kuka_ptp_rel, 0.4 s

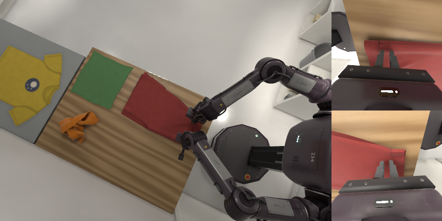R joints 100 7 -123 69 -59 21 73, 570 -39 898, 1 7 -100, -99 13 0, 14. L joints 100 12 -127 68 -57 24 52, 586 91 893, -1 -7 -100, 99 -13 0, 16. Torso joints 753. Base. Camera 679 170 2011, 5 -19 -98, -95 -30 0

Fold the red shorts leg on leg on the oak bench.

R: PTP_REL {A1 -2.79, A2 -0.72, A3 -0.71, A4 -1.91, A5 1.49, A6 -1.30, A7 -0.58}
L: PTP_REL {A1 -2.49, A2 -0.76, A3 -0.46, A4 -1.91, A5 1.30, A6 -0.90, A7 -0.45}
L: GRIP(12.7)
